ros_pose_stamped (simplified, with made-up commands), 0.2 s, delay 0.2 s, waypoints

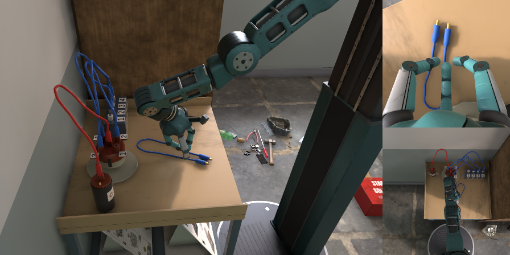R 442 -61 38, -22 11 -97, 83 55 -12, 24, tips 0 -23 152, 21 12 152, 12 -7 130. Base. Camera 659 632 705, -26 -74 -62, -96 29 5
pose: {position: {x: 0.4422, y: -0.0609, z: 0.0379}, orientation: {x: -0.475, y: -0.871, z: 0.003, w: 0.125}}
gripper: {position: 0.0237}
thumb: {thumb_x: 0.0000, thumb_y: -0.0231, thumb_z: 0.1520}
index: {index_x: 0.0208, index_y: 0.0120, index_z: 0.1523}
middle: {middle_x: 0.0116, middle_y: -0.0067, middle_z: 0.1298}
base: {forward: 0.0000, left: 0.0000, turn_left: 0.000}

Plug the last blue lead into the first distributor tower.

pose: {position: {x: 0.4299, y: -0.0531, z: 0.0159}, orientation: {x: -0.498, y: -0.860, z: 0.001, w: 0.112}}
gripper: {position: 0.0239}
thumb: {thumb_x: 0.0000, thumb_y: -0.0233, thumb_z: 0.1521}
index: {index_x: 0.0207, index_y: 0.0118, index_z: 0.1523}
middle: {middle_x: 0.0118, middle_y: -0.0070, middle_z: 0.1295}
